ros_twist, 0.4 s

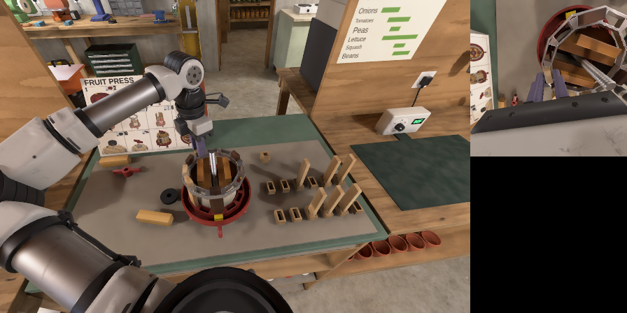R 672 37 1075, -1 0 -100, -86 -51 1, 20. Base. Camera 250 -11 1469, 69 -10 -72, -14 -99 0

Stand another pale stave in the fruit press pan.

twist: {linear: {x: -0.013, y: -0.089, z: 0.087}, angular: {x: 0.00, y: -0.02, z: 0.13}}
gripper: {position: 0.028}
cmd_vel: {linear: {x: 0.000, y: 0.000}, angular: {z: 0.000}}
